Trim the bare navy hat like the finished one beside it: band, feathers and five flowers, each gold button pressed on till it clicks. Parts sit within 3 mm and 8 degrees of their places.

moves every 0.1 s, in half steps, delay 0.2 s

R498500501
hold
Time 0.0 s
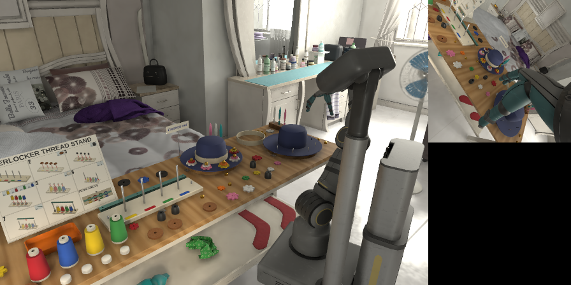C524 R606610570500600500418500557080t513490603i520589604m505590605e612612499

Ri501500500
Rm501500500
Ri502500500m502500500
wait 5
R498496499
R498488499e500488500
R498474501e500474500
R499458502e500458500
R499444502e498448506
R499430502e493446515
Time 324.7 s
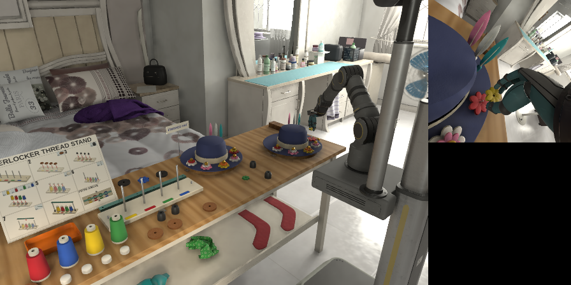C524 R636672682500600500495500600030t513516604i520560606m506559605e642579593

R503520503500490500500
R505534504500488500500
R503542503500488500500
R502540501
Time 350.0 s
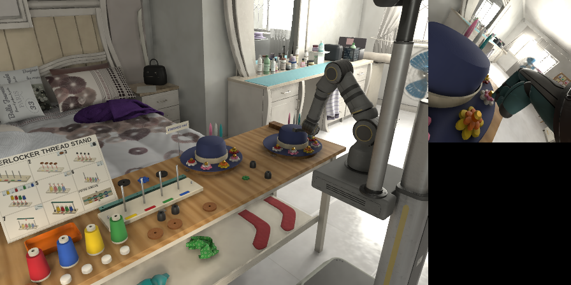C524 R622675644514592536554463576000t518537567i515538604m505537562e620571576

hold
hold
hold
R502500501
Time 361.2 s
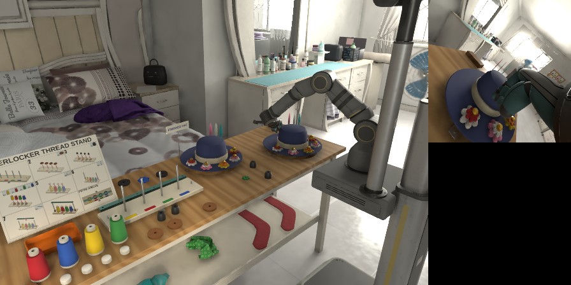C524 R577658647515592535557463573000t518537567i515538604m505537562e610578575

R480450484
R488472490
hold
hold
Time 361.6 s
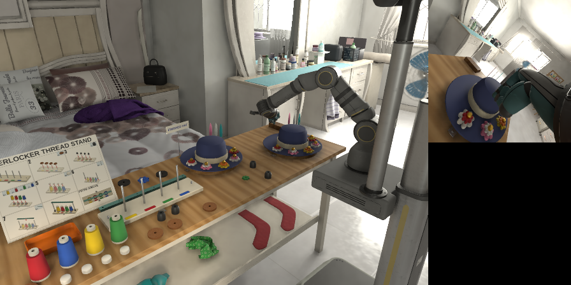C524 R573648643515592535557463573000t518537567i514540605m505537562e611574572

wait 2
R501500502
Rt499500508i499508502m500499505
Rt498491527i500525504m499504521
Rt496470536i502535502m499523537
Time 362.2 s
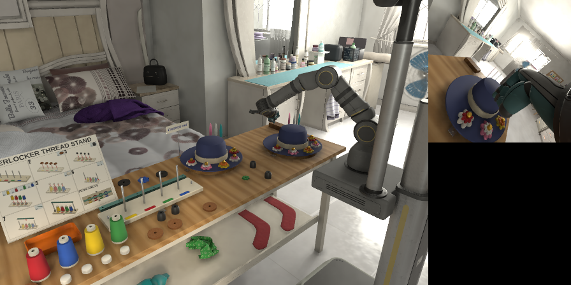C524 R573647643515592535557463573000t518537568i514541605m505537562e611574572

Rt496455527i504538498m500544537
Rt497464512i505527496m501549522
Rt499477500i505517496m501531506
Rt500490498i503507498m501516499
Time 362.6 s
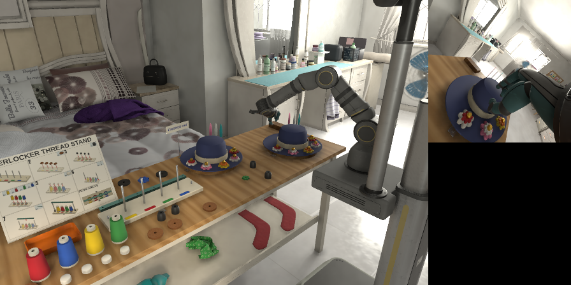C524 R573647643515592535557463573054t514505605i516578607m504565604e611574572

hold
hold
Rm500501500
hold
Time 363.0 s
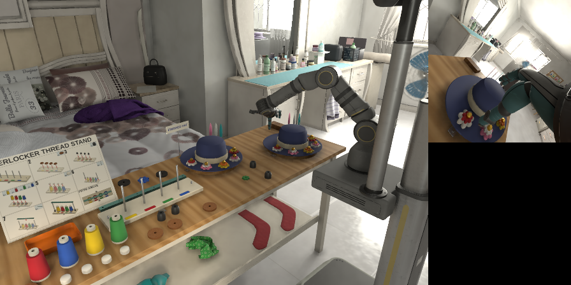C524 R573647643515592535557463573080t513490603i520589604m505590605e611574572

hold
hold
hold
hold
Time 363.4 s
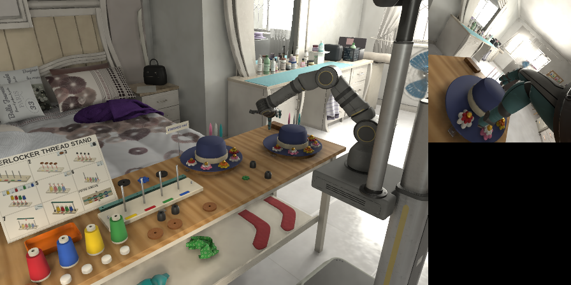C524 R573648643515592535557463573080t513490603i520589604m505590605e611574572

hold
hold
hold
hold
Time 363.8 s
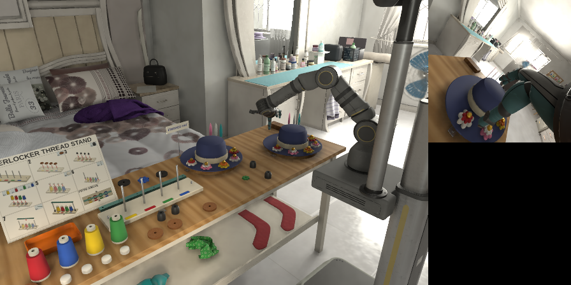C524 R573648643515592535557463573080t513490603i520589604m505590605e611574572

done
